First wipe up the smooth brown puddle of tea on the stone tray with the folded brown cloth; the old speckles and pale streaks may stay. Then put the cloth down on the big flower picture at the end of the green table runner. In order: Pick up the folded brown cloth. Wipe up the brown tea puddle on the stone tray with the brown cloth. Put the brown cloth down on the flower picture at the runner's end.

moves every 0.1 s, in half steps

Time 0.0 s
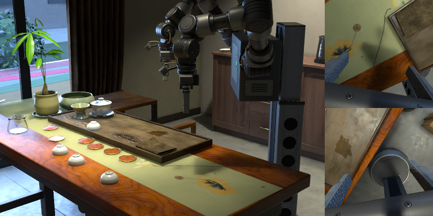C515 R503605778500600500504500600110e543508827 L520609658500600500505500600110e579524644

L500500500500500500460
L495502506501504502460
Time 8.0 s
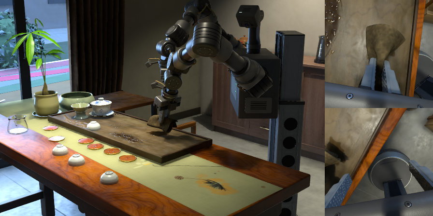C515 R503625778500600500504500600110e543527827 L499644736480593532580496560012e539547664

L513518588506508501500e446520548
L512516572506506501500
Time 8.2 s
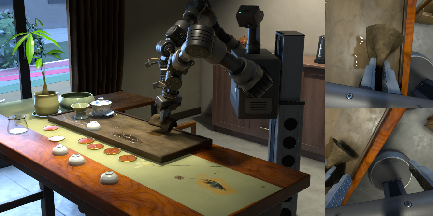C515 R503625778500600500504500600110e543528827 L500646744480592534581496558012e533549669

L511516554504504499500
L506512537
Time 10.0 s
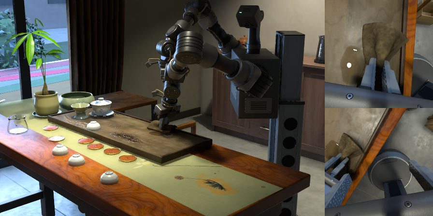C515 R503625778500600500504500600110e543528827 L498656748481591536582495557012e524556675

L449504462
L444504459
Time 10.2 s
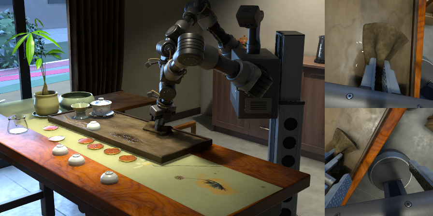C515 R503625778500600500504500600110e543528827 L493656745481591536582494557012e525557673

L443504460
L446504462
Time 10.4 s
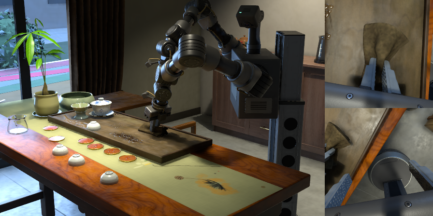C515 R503625778500600500504500600110e543528827 L487656741481591536582494557012e526558670

L454504466
L484504484
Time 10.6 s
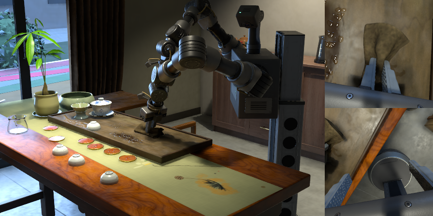C515 R503625778500600500504500600110e543528827 L483656738481591536582494557012e526559669

L519504509
L547504528
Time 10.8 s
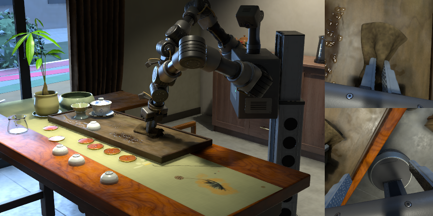C515 R503625778500600500504500600110e543528827 L486656739480591536582495557012e527559669

L564504539
L570504541
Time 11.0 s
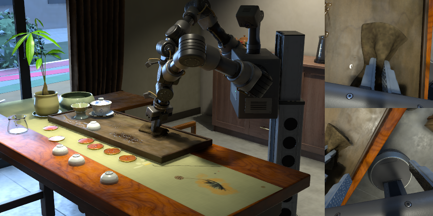C515 R503625778500600500504500600110e543528827 L492656743480591536582496557012e526558670

L572504540
L565504537
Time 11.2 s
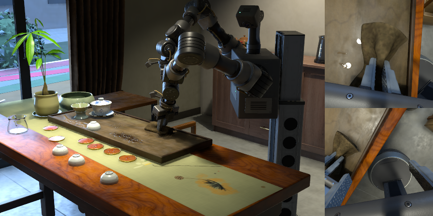C515 R503625778500600500504500600110e543528827 L498656746480591536582496557012e526556673

L556504531
L526504509
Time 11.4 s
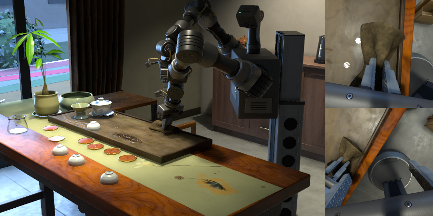C515 R503625778500600500504500600110e543528827 L503657749480591536582496557012e525555675

L492504481
L463504458
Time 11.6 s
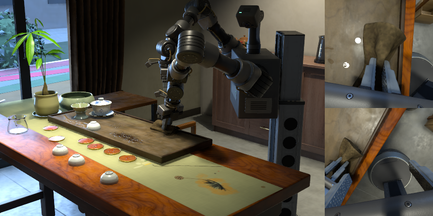C515 R503625779500600500504500600110e543528827 L501656747481591536582495557012e525555674

L447504445
L442504441
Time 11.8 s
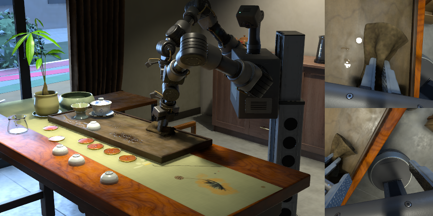C515 R503625778500600500504500600110e543528827 L496656741481591536582494557012e527557670

L442504441
L447504445
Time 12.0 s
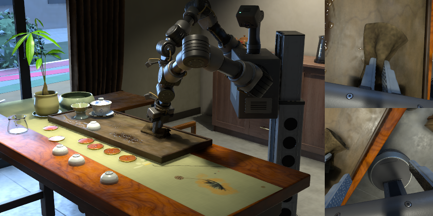C515 R503625779500600500504500600110e543528827 L490656736481591536582494557012e529558666

L454504452
L484504477
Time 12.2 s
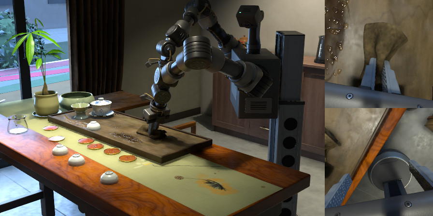C515 R503625778500600500504500600110e543528827 L486656731481591536582494557012e531559664

L521504505
L552504529
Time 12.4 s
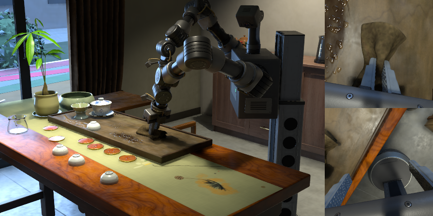C515 R503625778500600500504500600110e543528827 L489656732480591536582495557012e531559663

L569504540
L576504542
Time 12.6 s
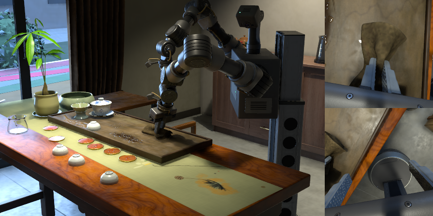C515 R503625778500600500504500600110e543528827 L496656736480591535582496557012e531557665

L577504544
L572504540
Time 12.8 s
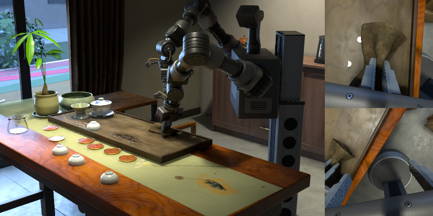C515 R503625778500600500504500600110e543528827 L503657740480591536582496557012e530556667

L560504534
L526504513
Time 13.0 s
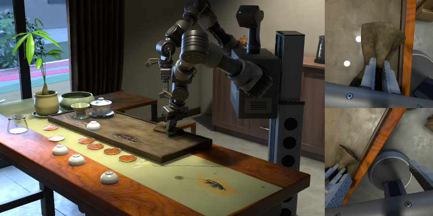C515 R503625778500600500504500600110e543528827 L508657743480591535582496557012e529554670

L486504488
L453504464
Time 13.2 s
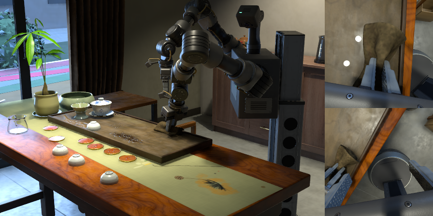C515 R503625779500600500504500600110e543528827 L505656741481591536582495557012e529555669

L434504451
L427504444
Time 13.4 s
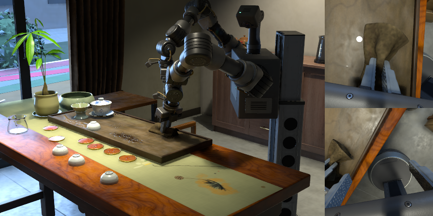C515 R503625778500600500504500600110e543528827 L499656736481591536582494557012e531556665

L425504445
L431504450
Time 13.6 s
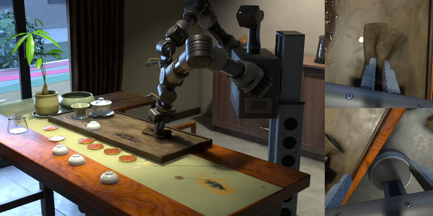C515 R503625778500600500504500600110e543528827 L492656731481591536582494557012e532558662

L441504458
L465490468
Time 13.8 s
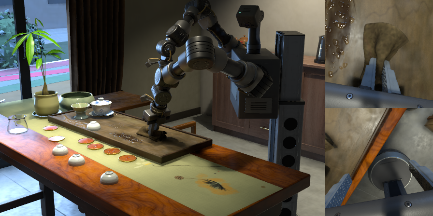C515 R503625778500600500504500600110e543528827 L486656727481591536582494557012e533559661

L488476476
L509456474
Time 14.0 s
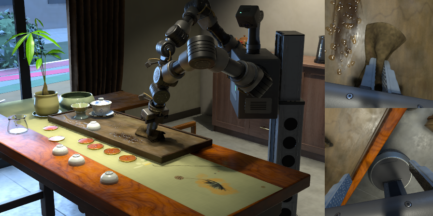C515 R503625778500600500504500600110e543528827 L486654725481591536582495557012e534558660

L521442463
L529438448
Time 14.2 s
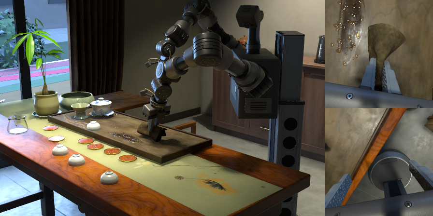C515 R503625778500600500504500600110e543528827 L488647721480591536582495557012e539555657

L536446436
L539460426
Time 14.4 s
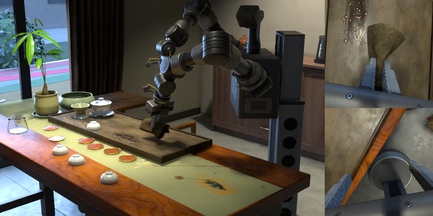C515 R503625778500600500504500600110e543528827 L492642714480591536582495557012e547554652

L543470421
L540480428
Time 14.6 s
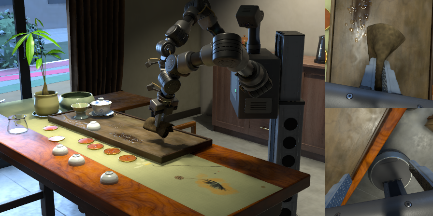C515 R503625778500600500504500600110e543528827 L496640706480591536582495557012e555554646

L535488442
L521494463
